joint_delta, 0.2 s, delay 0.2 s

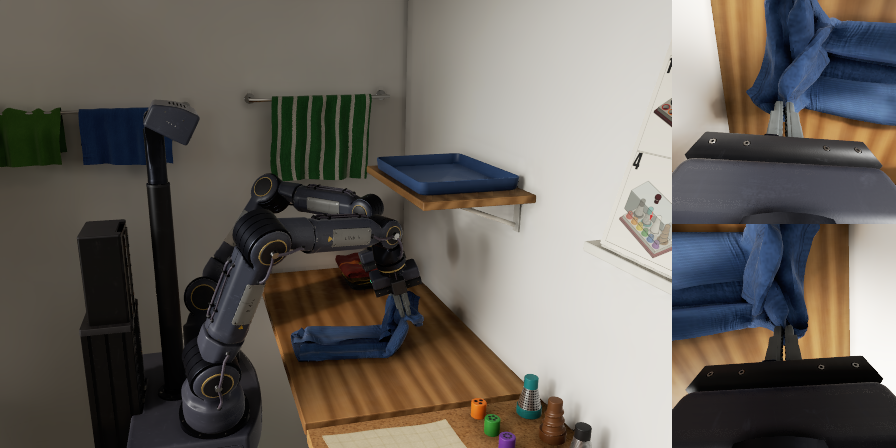R joints -10 20 10 86 -23 63 -58, 522 -133 121, 30 14 -94, 95 -14 28, 3. L joints -7 36 37 75 -39 70 -48, 537 4 119, 26 -19 -95, -96 5 -28, 3. Torso joints 360. Base. Camera 62 -1448 729, 21 94 -27, 98 -22 -1

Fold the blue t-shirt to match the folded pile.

R479436502575480470546499 L507432508589503457537498 B500500500
